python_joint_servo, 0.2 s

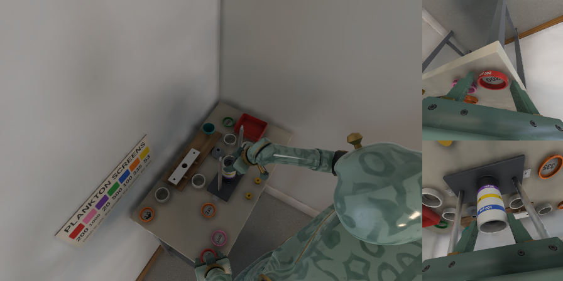R joints 37 19 -51 108 51 -101 64, 489 -46 137, 48 22 -85, -40 92 0, 57. L joints 26 61 -90 129 7 -71 99, 273 209 17, 51 -16 -85, 31 95 1, 72. Torso joints 346. Base. Camera 116 291 1051, 46 -30 -83, -57 -82 -1
right.servo_j([0.641, 0.323, -0.891, 1.889, 0.883, -1.762, 1.118])
right.gripper.move(0.057)
left.servo_j([0.462, 1.056, -1.569, 2.253, 0.121, -1.232, 1.720])
left.gripper.move(0.072)
torso.move(0.346)
base.move(0.000, 0.000, 0.000)

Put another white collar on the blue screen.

right.servo_j([0.642, 0.322, -0.892, 1.886, 0.882, -1.760, 1.116])
right.gripper.move(0.072)
left.servo_j([0.462, 1.060, -1.569, 2.256, 0.120, -1.230, 1.720])
left.gripper.move(0.052)
